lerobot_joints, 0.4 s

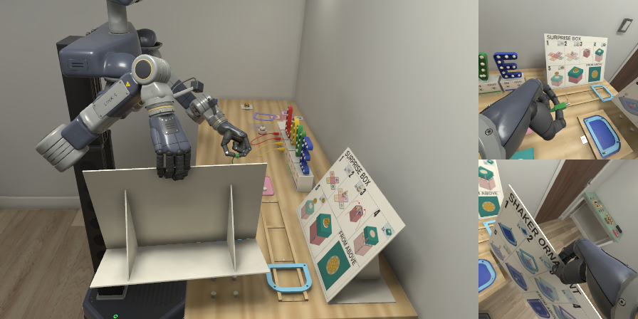R joints 107 83 -49 103 65 -110 42, 265 -568 1221, -5 9 -99, 46 -88 -11, 0, tips 18 46 122, 20 59 125, 5 54 125, -11 48 119, -28 54 110. L joints -3 45 -65 98 11 -69 96, 433 -205 1063, 1 -69 -73, -100 -1 0, 1, tips 18 -34 106, 18 -57 108, 7 -45 63, -10 -43 56, -22 -42 51. Torso joints 672. Base. Camera 346 -1327 1667, 7 88 -47, 100 -6 4
{"right_j1.pos": 106.7, "right_j2.pos": 83.3, "right_j3.pos": -49.5, "right_j4.pos": 102.8, "right_j5.pos": 64.8, "right_j6.pos": -110.5, "right_j7.pos": 42.4, "right_grip.pos": 0, "right_thumb_x.pos": 17.9, "right_thumb_y.pos": 46.0, "right_thumb_z.pos": 122.4, "right_index_x.pos": 20.4, "right_index_y.pos": 58.7, "right_index_z.pos": 125.4, "right_middle_x.pos": 5.2, "right_middle_y.pos": 53.6, "right_middle_z.pos": 124.6, "right_ring_x.pos": -11.3, "right_ring_y.pos": 47.8, "right_ring_z.pos": 119.5, "right_little_x.pos": -28.0, "right_little_y.pos": 53.7, "right_little_z.pos": 109.6, "left_j1.pos": -3.0, "left_j2.pos": 44.7, "left_j3.pos": -65.1, "left_j4.pos": 98.2, "left_j5.pos": 10.8, "left_j6.pos": -69.1, "left_j7.pos": 95.6, "left_grip.pos": 2, "left_thumb_x.pos": 18.2, "left_thumb_y.pos": -34.3, "left_thumb_z.pos": 106.1, "left_index_x.pos": 18.4, "left_index_y.pos": -56.9, "left_index_z.pos": 108.2, "left_middle_x.pos": 6.7, "left_middle_y.pos": -44.7, "left_middle_z.pos": 62.9, "left_ring_x.pos": -10.3, "left_ring_y.pos": -43.2, "left_ring_z.pos": 55.5, "left_little_x.pos": -22.1, "left_little_y.pos": -42.1, "left_little_z.pos": 50.7, "t1.pos": 671.8, "forward.pos": 0.0, "left.pos": 0.0, "turn_left.pos": 0.0}

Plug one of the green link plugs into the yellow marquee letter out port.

{"right_j1.pos": 106.7, "right_j2.pos": 83.5, "right_j3.pos": -49.3, "right_j4.pos": 102.7, "right_j5.pos": 64.9, "right_j6.pos": -110.5, "right_j7.pos": 42.4, "right_grip.pos": 0, "right_thumb_x.pos": 11.2, "right_thumb_y.pos": 75.9, "right_thumb_z.pos": 104.0, "right_index_x.pos": 19.4, "right_index_y.pos": 32.6, "right_index_z.pos": 112.3, "right_middle_x.pos": 5.1, "right_middle_y.pos": 43.5, "right_middle_z.pos": 119.5, "right_ring_x.pos": -11.0, "right_ring_y.pos": 43.6, "right_ring_z.pos": 117.7, "right_little_x.pos": -27.5, "right_little_y.pos": 53.2, "right_little_z.pos": 109.6, "left_j1.pos": 2.6, "left_j2.pos": 48.0, "left_j3.pos": -57.0, "left_j4.pos": 109.7, "left_j5.pos": 20.2, "left_j6.pos": -71.0, "left_j7.pos": 95.4, "left_grip.pos": 0, "left_thumb_x.pos": 19.2, "left_thumb_y.pos": -45.3, "left_thumb_z.pos": 100.1, "left_index_x.pos": 21.4, "left_index_y.pos": -44.9, "left_index_z.pos": 101.2, "left_middle_x.pos": 6.7, "left_middle_y.pos": -44.8, "left_middle_z.pos": 63.0, "left_ring_x.pos": -10.6, "left_ring_y.pos": -43.5, "left_ring_z.pos": 55.3, "left_little_x.pos": -21.6, "left_little_y.pos": -42.1, "left_little_z.pos": 50.7, "t1.pos": 671.7, "forward.pos": 0.1, "left.pos": 0.0, "turn_left.pos": 0.0}
